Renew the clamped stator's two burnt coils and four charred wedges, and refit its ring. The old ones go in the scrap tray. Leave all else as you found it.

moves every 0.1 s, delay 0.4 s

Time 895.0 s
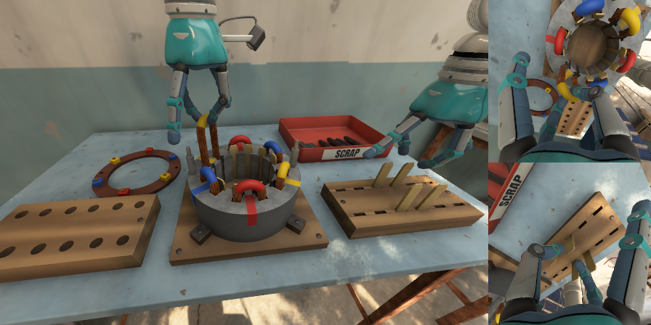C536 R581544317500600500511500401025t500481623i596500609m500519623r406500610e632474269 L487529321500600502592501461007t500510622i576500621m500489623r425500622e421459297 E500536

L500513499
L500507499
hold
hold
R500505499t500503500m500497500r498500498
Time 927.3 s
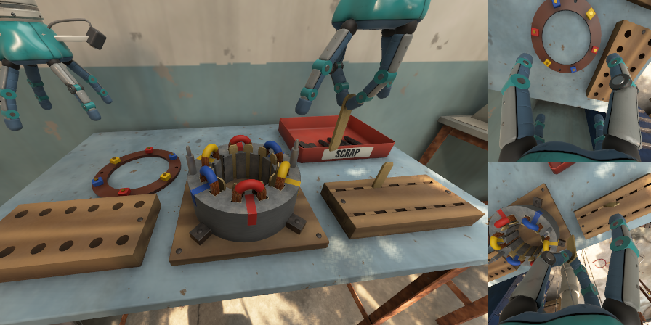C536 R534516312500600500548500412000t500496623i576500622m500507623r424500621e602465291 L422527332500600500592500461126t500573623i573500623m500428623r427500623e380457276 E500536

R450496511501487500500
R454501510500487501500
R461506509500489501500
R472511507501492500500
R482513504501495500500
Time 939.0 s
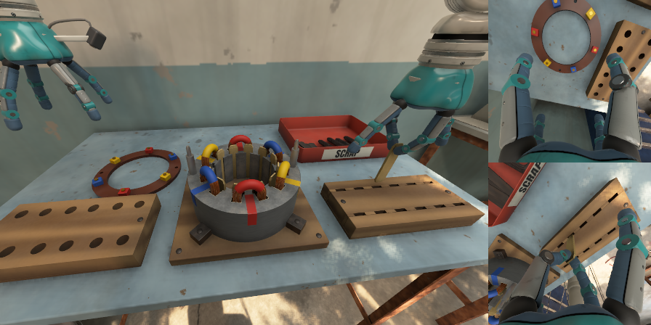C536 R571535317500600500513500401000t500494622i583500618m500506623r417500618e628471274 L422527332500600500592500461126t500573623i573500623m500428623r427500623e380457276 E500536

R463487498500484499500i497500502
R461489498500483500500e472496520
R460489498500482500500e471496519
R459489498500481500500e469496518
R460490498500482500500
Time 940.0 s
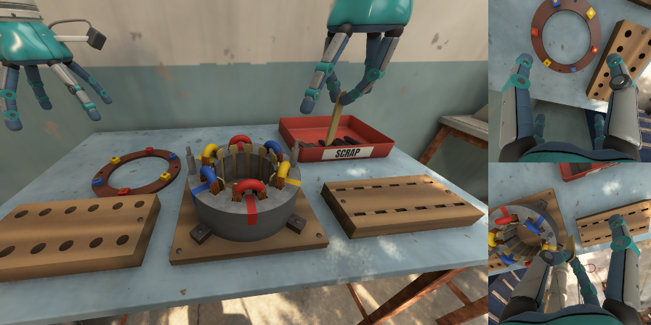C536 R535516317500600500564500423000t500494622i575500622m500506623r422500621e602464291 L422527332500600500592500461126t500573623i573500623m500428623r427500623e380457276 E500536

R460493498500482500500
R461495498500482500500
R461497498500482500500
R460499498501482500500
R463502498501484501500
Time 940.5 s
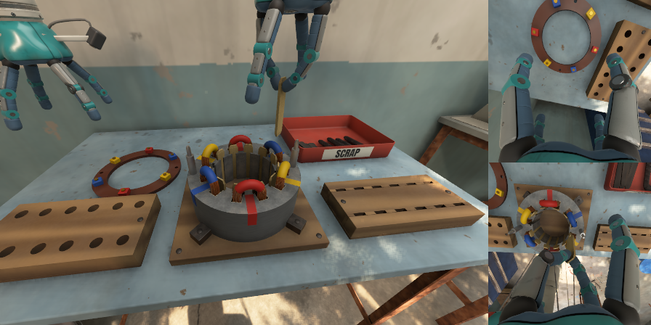C536 R513512317500600500586500449000t500494622i575500622m500506623r422500621e581462296 L422527332500600500592500461126t500573623i573500623m500428623r427500623e380456276 E500536

R469507498500486501500
R477511499500489500500
R486513499501493500500
R493511499
R498508499500499500500
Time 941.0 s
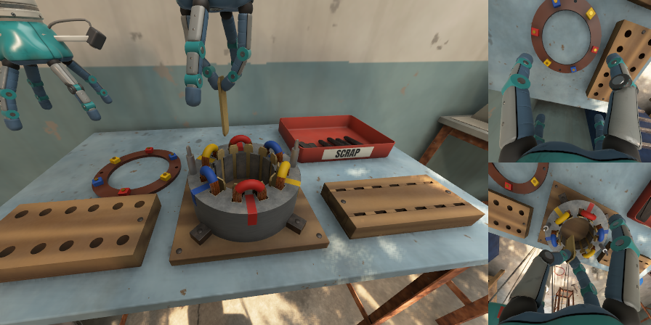C536 R493513316500600500598500478000t500494622i575500622m500506623r422500621e562463296 L422527332500600500592500461126t500573623i573500623m500428623r427500623e380457276 E500536

R500503499
hold
R500499499
hold
hold
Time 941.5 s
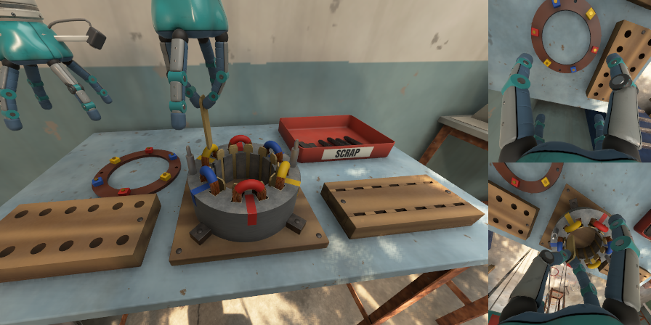C536 R489519316500600500599500485000t500494622i575500622m500506623r422500621e557465296 L422527332500600500592500461126t500573623i573500623m500428623r427500623e380457276 E500536

R501500498500500501500
R501503498500500503500
R502510499
R501515499
R500515499
R500512499
R500510499
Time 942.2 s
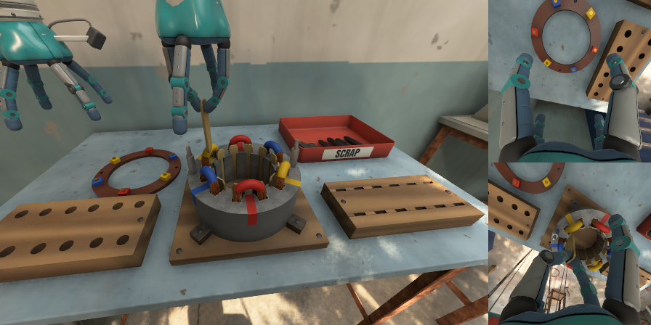C536 R489522316498600500599502485000t500494622i575500622m500506623r422500621e559467296 L422527332500600500592500461126t500573623i573500623m500428623r427500623e380457276 E500536

R500508498500499501500
R500505498
R500503499500500500500
hold
hold
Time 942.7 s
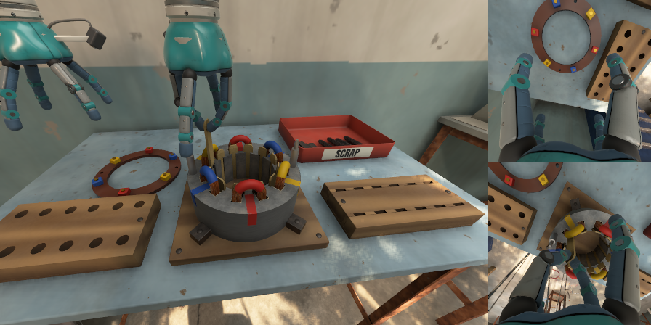C536 R489529316497600500599503485000t500494622i575500622m500506623r422500621e559471296 L422527332500600500592500461126t500573623i573500623m500428623r427500623e380457276 E500536

hold
R500500499t500525480i502500499m500466469r499500499
R500503499t500533467m500459448
R500507499t500533466i501500499m500458446r500500499
R500512499r502500501
R501517499t500532467i499500500r503500501
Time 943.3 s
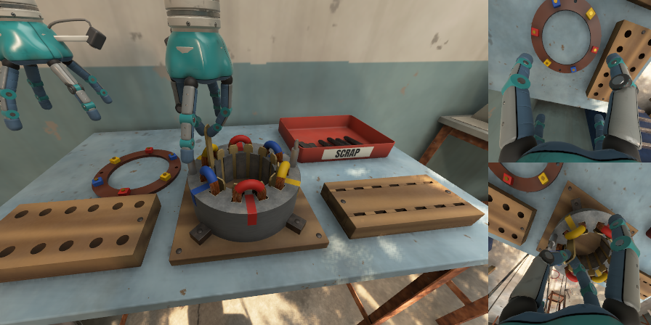C536 R489530316497600500599503485000t500494622i575500622m500505623r422500621e559472296 L422527332500600500592500461126t500573623i573500623m500428623r427500623e380457276 E500536

R501519499t500532468
R500517499
R500513499
R500508499
hold
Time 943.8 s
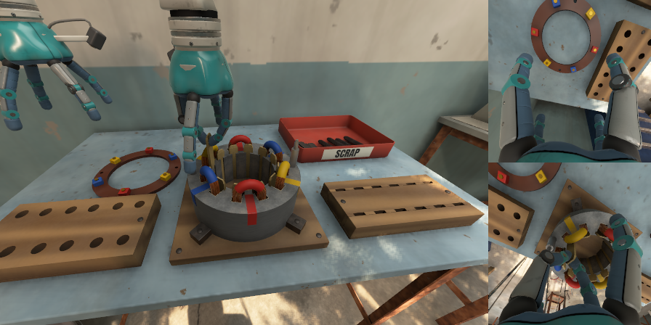C536 R489536316497600500599503485000t500495621i576500621m500505622r424500621e559475296 L422527332500600500592500461126t500573623i573500623m500428623r427500623e380457276 E500536

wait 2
Rt500519486m500472477
R500499499t500501500m500499500
R500494499t500499500m500501500
R501489498t500498500m500502500
R506484498t500497499m500502499
R514482497500500499500t500492499i506500497m500508499r494500497
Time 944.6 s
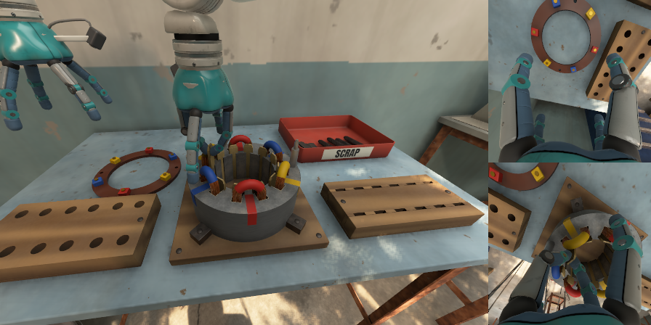C536 R489539316497600500599503485000t500495622i576500621m500506623r425500622e559477296 L422527332500600500592500461126t500573623i573500623m500428623r427500623e380457276 E500536

R524487495t500481500i513500493m500517500r489500494
R529492494500501498500t500475501m500524501r485500491
R524497495t500472501i514500491m500528501r487500491
R514499496500500499500t500473500i510500493m500529500r489500493
R506500498t500482500i507500494m500522500r493500495
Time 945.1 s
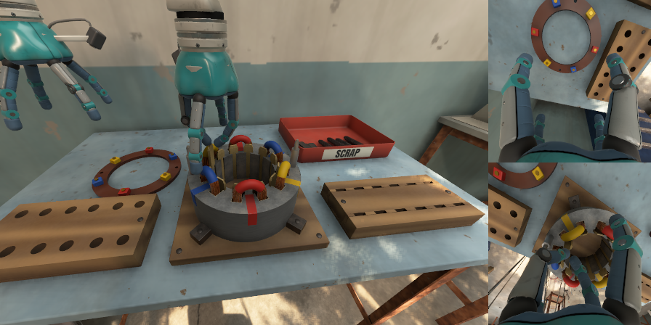C536 R493533315498600500599502485009t500488622i578500620m500511622r422500620e565473297 L422527332500600500592500461126t500573623i573500623m500428623r427500623e380457276 E500536

Ri504500497
Rr498500498
Rr499500499
hold
R500501498
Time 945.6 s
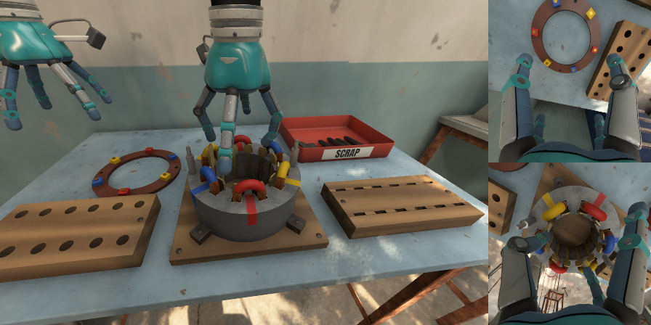C536 R502532314500600500599500485082t500451623i594500610m500547624r405500610e572473297 L422527332500600500592500461126t500573623i573500623m500428623r427500623e380457276 E500536

R500503498
R500508499
R499511499
R500514499
R501517499
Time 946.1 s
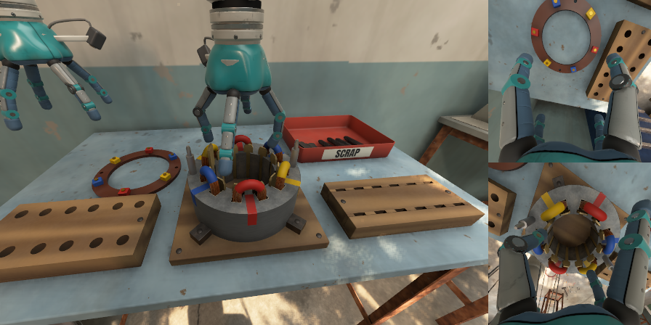C536 R502533314500600500599500485087t500450623i596500609m500550624r404500609e572473297 L422527332500600500592500461126t500573623i573500623m500428623r427500623e380457276 E500536

R500518499
R500516499t500499501
R500513498
R500509498
R501507498
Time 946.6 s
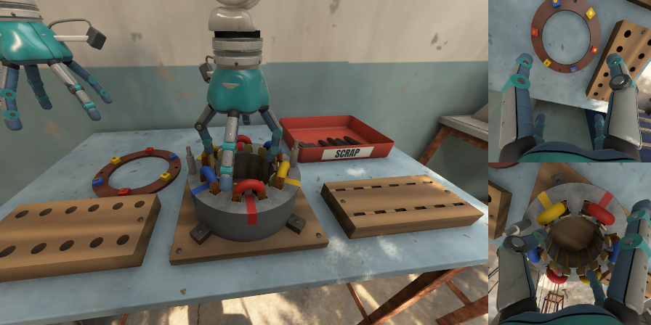C536 R502540314499600500599501485087t500450623i596500609m500550624r404500609e571477297 L422527332500600500592500461126t500573623i573500623m500428623r427500623e380457276 E500536

Rt500497501
hold
hold
R501500498t500506501m500492500 L504500502t500491500i492500500m500509500r509500500
R501493498t500510500m500489499 L510502505t500488500i488500500m500512500r513500500
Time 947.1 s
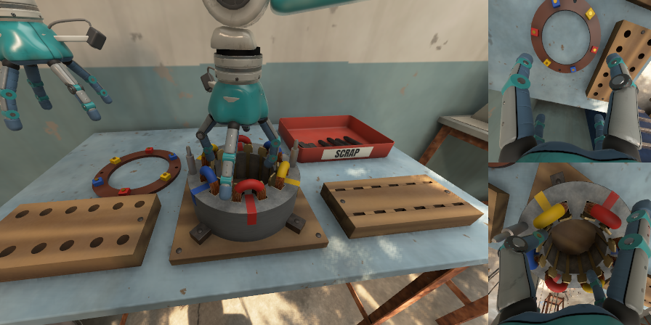C536 R502543314497600501599503485086t500451623i596500609m500550624r404500609e572479297 L422527332500600500592500461126t500573623i573500623m500428623r427500623e380457276 E500536

R502480499t500503500m500489500 L519504510t500489500i489500500m500511500
R506467499t500496500m500488500 L525507513t500495500i499500500m500501500r501500500
R515464499t500492500m500488500 L527514514t500498501i495500501m500506501r506500501
R525468500m500488500 L523522512t500503500i498500500m500503500r503500500
R537475501t500508499m500494498 L516532508t500500499i497500499
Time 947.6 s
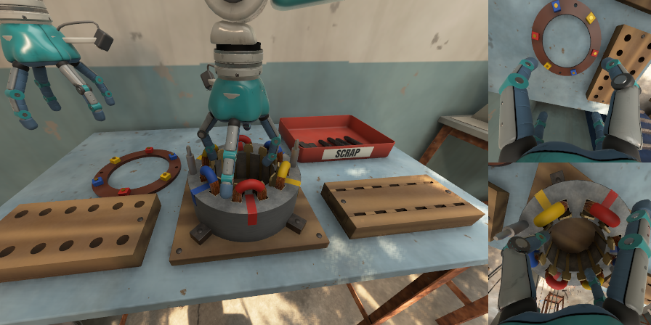C536 R502539313499600500599501485071t500457623i596500609m500542623r404500609e572476297 L427528334500600500592500461110t500562623i562500624m500438623r438500623e383458279 E500536

R547483501t500525496i498500502m500477491r504500503 L509538504t500497499i498500499m500501499r501500499
R552488500t500507500i500500499m500497500r499500500 L503539500t500496500i497500500m500504500r504500500
R553489500t500507500 L501536499t500490501i486500501m500515501r515500501
R554490500t500502501i501500499 L500529499t500498500i497500500m500503500r504500500
R554490501t500510501 L500521499t500501499i502500499m500496499r496500499
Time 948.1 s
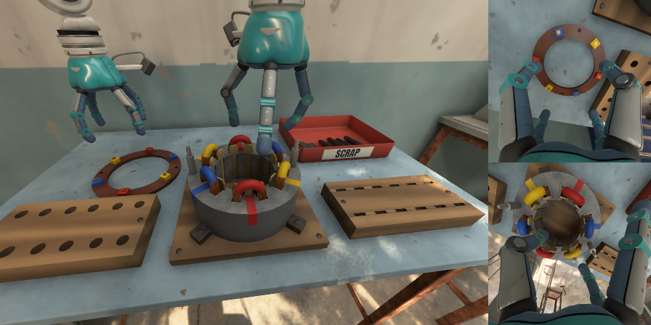C536 R518525314500600500599500485053t500459623i596500609m500526621r405500609e588468296 L437543340500600500592500461105t500560623i559500623m500442624r442500623e393467287 E500536

R554489501t500515495i501500499m500479490r503500502 L499513499t500504499r492500499
R553490500t500502500i502500498m500501500r500500501 L500506499
R554490500t500501500i503500497 L500502499
R553490500i503500497 Lm500499500
R548491500t500500501m500506502
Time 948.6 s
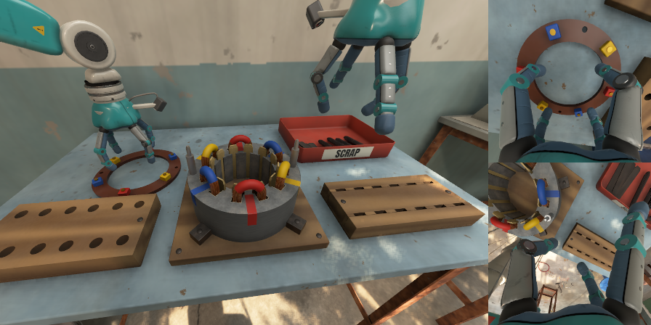C536 R548519314499600500599501485037t500473623i594500610m500523622r404500609e614464285 L437558340500600500592500461099t500557623i555500623m500445623r445500623e396476288 E500536

R540492500i503500497
R529493501
R518496500499500499500
R508498500
hold
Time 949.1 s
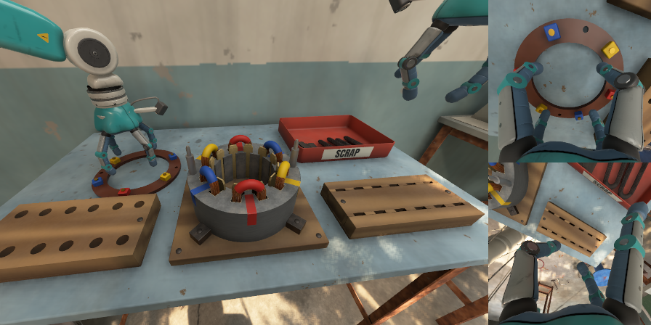C536 R574515314499600501599501485040t500473623i593500611m500526623r404500609e631460270 L437559340500600500592500461102t500558623i557500623m500442623r443500623e396476288 E500536

R500498499
hold
L500499499
L500503499
L499508498
L499511498
L500512499
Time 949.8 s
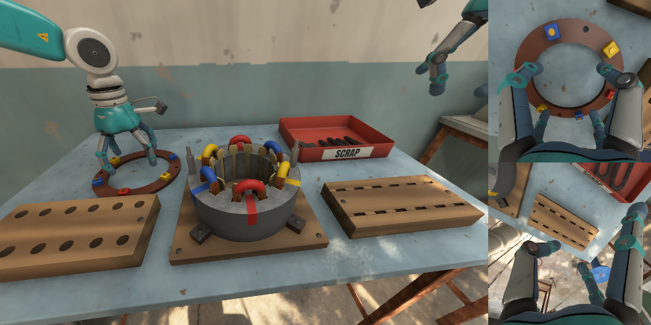C536 R579514315500600500599500485040t500473623i593500611m500526623r404500609e633459267 L437559340500600500592500461102t500558623i557500623m500442623r443500623e396476288 E500536

L500510499
R500499499 L500506499
L500502499
hold
hold
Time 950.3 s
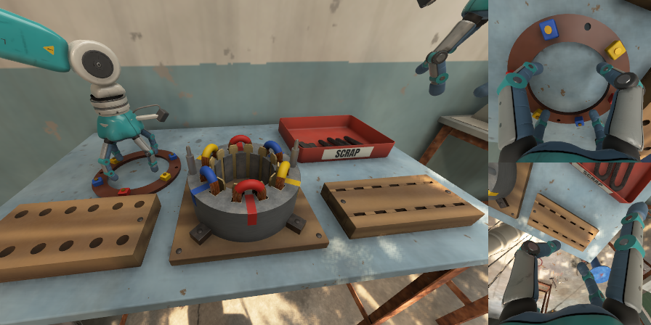C536 R579514315500600500599500485040t500473623i593500611m500526623r404500609e633459267 L437564340500600500592500461102t500558623i557500623m500442623r443500623e397480288 E500536

Lt500507500i507500500m500493500r492500500
Lt500510500i503500502m500492500r496500502
Lt500510500i503500502m500492500r496500502
Lt500509499i503500501m500492499r496500501
Lt500509498i506500500m500492499r494500500
Lt500509498i507500500m500492499r492500499
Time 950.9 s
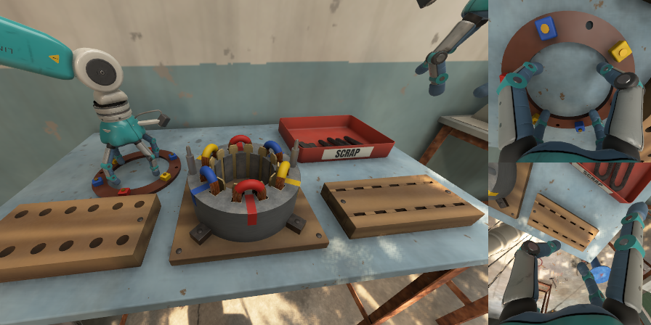C536 R579514315500600500599500485040t500473623i593500611m500526623r404500609e633459267 L437566340500600500592500461108t500561623i560500623m500439623r439500623e397480288 E500536

Lt500506498i507500499m500493498r493500498
Li506500499m500490497r496500499
Lt500507497m500486494
Lt500507497m500483492r499500500
Lt500507497m500478488
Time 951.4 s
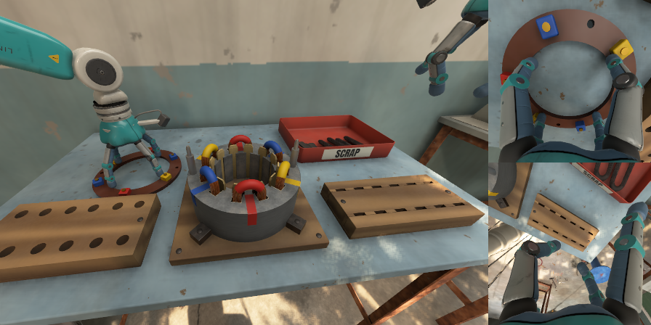C536 R579514315500600500599500485040t500473623i593500611m500526623r404500609e633459267 L437566340500600500592500461126t500572623i568500624m500431623r430500624e397480288 E500536

Lt500507496m500477487
Lt500508495
L499497500
L499493500
L500482500
L501471499
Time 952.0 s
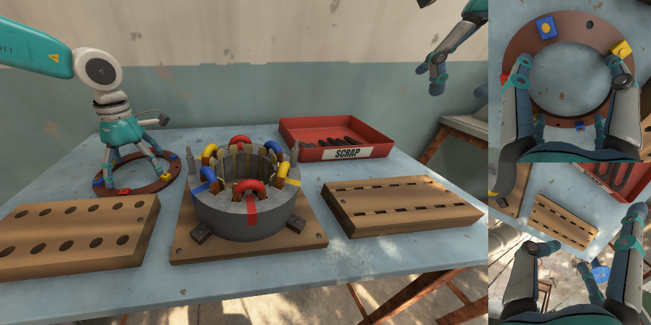C536 R579514315500600500599500485040t500473623i593500611m500526623r404500609e633459267 L437565340501600500592499461126t500569623i573500623m500428623r427500623e397480288 E500536

L501459499
L501452499e493472498
L503450498e495469499
L508451496e498472498
L518455493
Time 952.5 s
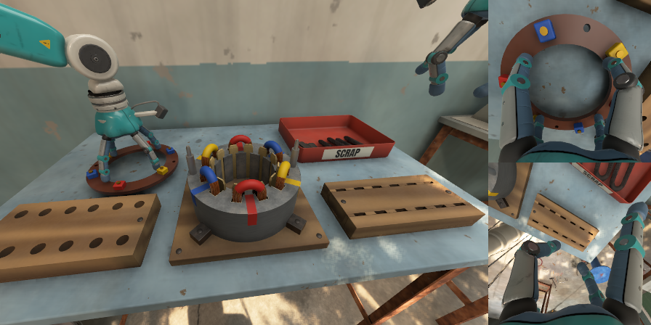C536 R579514315500600500599500485040t500473623i593500611m500526623r404500609e633459267 L437557340500600500592500461126t500567622i573500623m500426622r427500623e395474287 E500536

L527463488
L536469485
L544476482
L548483481
L550489481500501500500
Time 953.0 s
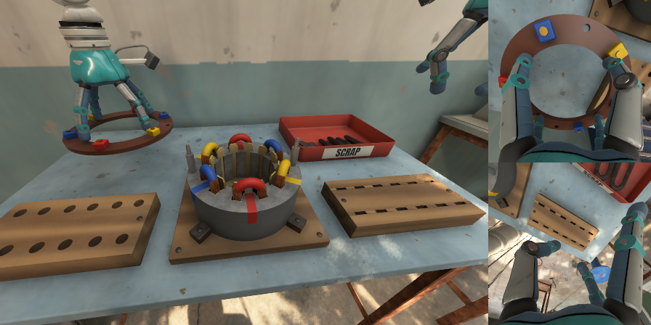C536 R579513315500600500599500485040t500473623i593500611m500526623r404500609e633459267 L442532338500600500592500461126t500567622i573500623m500425622r427500623e395459287 E500536

L551494480
L552497479
L552499479
L551500480
L548501481
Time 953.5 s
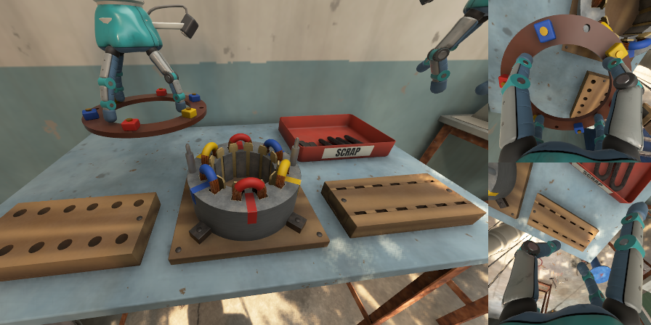C536 R579513315500600500599500485040t500473623i593500611m500526623r404500609e633459267 L467522329500600500592500460126t500567622i573500623m500425622r427500623e408455293 E500536

L543501483
L532503486
L522505491
L511505495
L503503498
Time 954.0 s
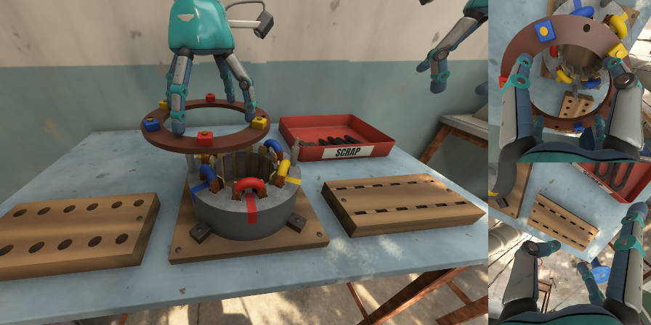C536 R579513315500600500599500485040t500473623i593500611m500526623r404500609e633459267 L495523318500600500592500460126t500567622i573500623m500425622r427500623e429456297 E500536

L500501499
hold
hold
hold
L500499499
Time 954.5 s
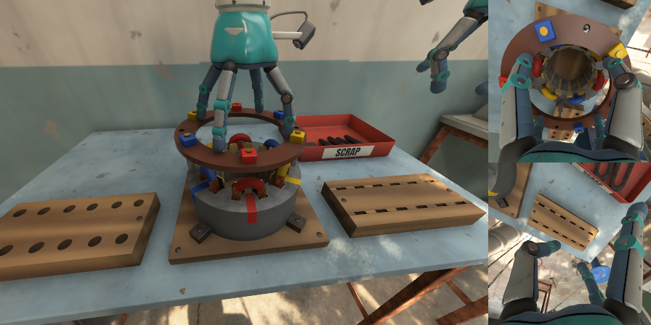C536 R579513315500600500599500485040t500473623i593500611m500526623r404500609e633459267 L503526315500600500592500460126t500567622i573500623m500425622r427500623e434458297 E500536

L501500498500500499500
L502501498
L502502498500500499500
L502503498500500498500
L501504498
L500504499
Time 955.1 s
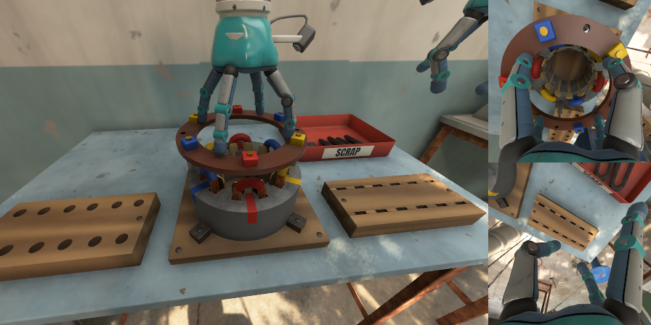C536 R579513315500600500599500485040t500473623i593500611m500526623r404500609e633459267 L503527315501600500592499460126t500567622i573500623m500425622r427500623e434459298 E500536

L500504499e501499500
L500503499
L500503499
L500504498
L500504499
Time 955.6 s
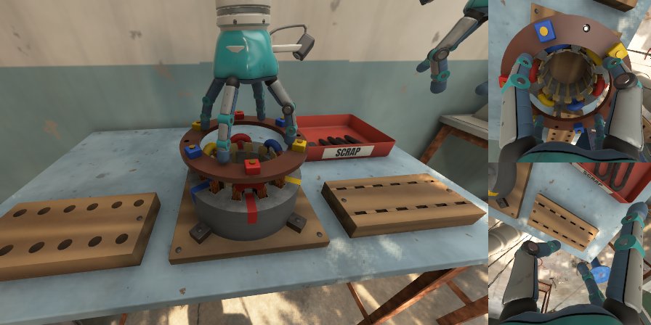C536 R579514315500600500599500485040t500473623i593500611m500526623r404500609e633459267 L504531314503600500592497460126t500567622i573500623m500425622r427500623e434461298 E500536

L500504499
L500503499
L500501499
hold
L500498499
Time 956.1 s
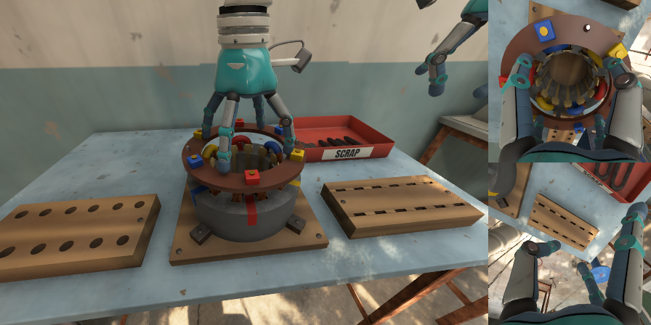C536 R579514315500600500599500485040t500473623i593500611m500526623r404500609e633460267 L504535315503600500592497460126t500567622i573500623m500425622r427500623e434463298 E500536

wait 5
Lt500508499i497500500m500505501r502500500
L500497498t500494501i489500500m500514502r511500500
L500498498t500491501i488500500m500515501r512500500
Li489500500m500513501r511500500
L500496499t500494502i489500502m500512502r510500502
L499491500t500476500i462500498m500539498r538500498
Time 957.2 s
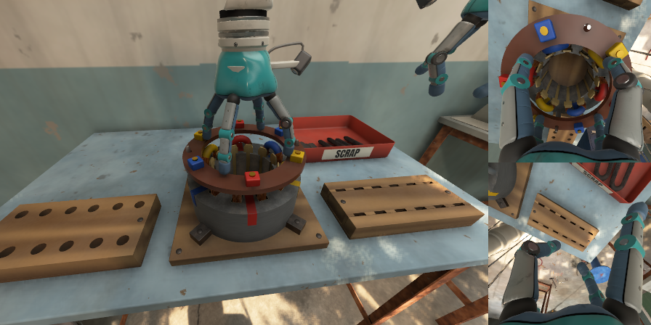C536 R579514315500600500599500485040t500473623i593500611m500526623r404500609e633459267 L504534314503600500592497460125t500568623i569500624m500429622r431500624e435463298 E500536

L498481499t500502499i499500499m500500499r501500499
L496473498t500505498
L489468495t500506499i513500499m500487499r487500499
L480468491t500503499i510500499m500490499r491500499
L469472488500500501500
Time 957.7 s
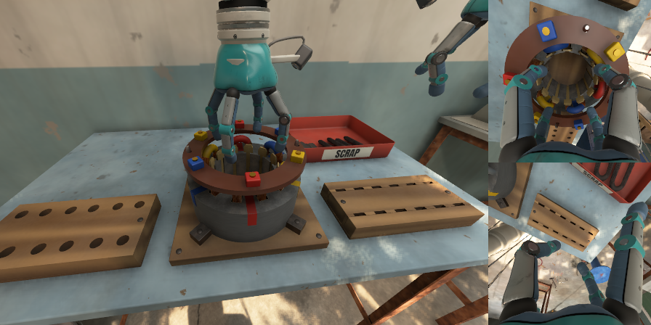C536 R579514315500600500599500485040t500473623i593500611m500526623r404500609e633459267 L504531314503600500592497460072t500547625i540500625m500461624r460500625e434460298 E500536

L460478484m500496500
L455482482500500501500
L453484481500500501500
L452485481
L453485481500500502500
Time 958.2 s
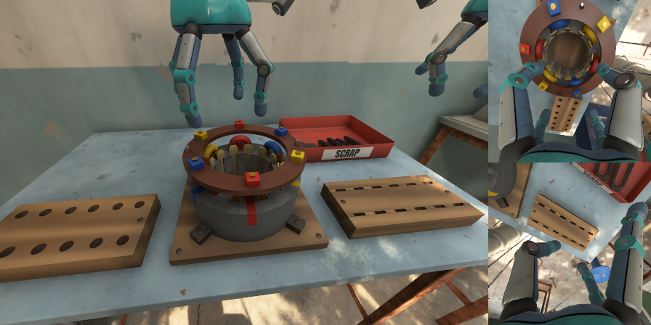C536 R579514315500600500599500485040t500473623i593500611m500526623r404500609e633460267 L491516309502600500592498460101t500557623i557500624m500443623r443500624e420451295 E500536

L458486483e461487476
L465488485
L475491489
L484494493
L493497497
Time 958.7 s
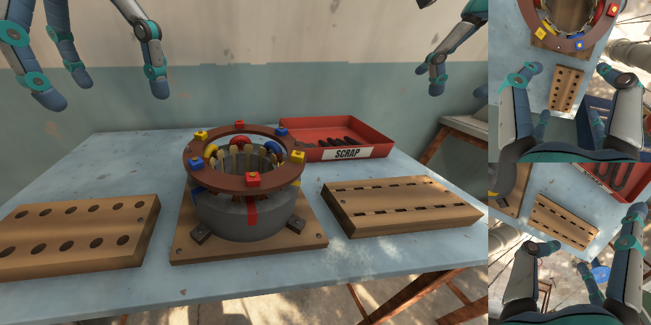C536 R579514315500600500599500485040t500473623i593500611m500526623r404500609e633460267 L466508300501600501592500460102t500557623i558500623m500442623r443500623e395445284 E500536

hold
hold
hold
hold
hold
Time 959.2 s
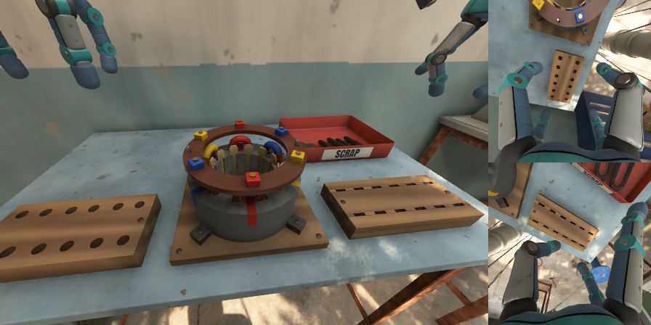C536 R579514315500600500599500485040t500473623i593500611m500526623r404500609e633460267 L458506297500600500592500460102t500557623i558500623m500442623r443500623e388443279 E500536

hold
hold
hold
hold
hold
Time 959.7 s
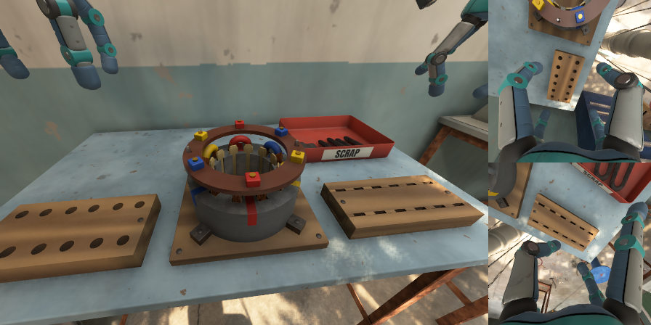C536 R579514315500600500599500485040t500473623i593500611m500526623r404500609e633460267 L458506297500600500592500460102t500557623i558500623m500442623r443500623e388443279 E500536

hold
hold
hold
hold
hold
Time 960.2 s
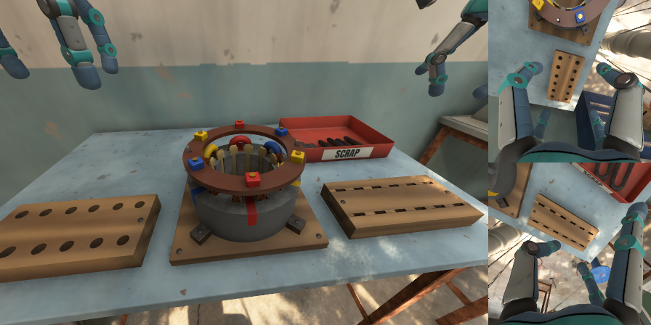C536 R579514315500600500599500485040t500473623i593500611m500526623r404500609e633460267 L458506297500600500592500460102t500557623i558500623m500442623r443500623e388443279 E500536

done
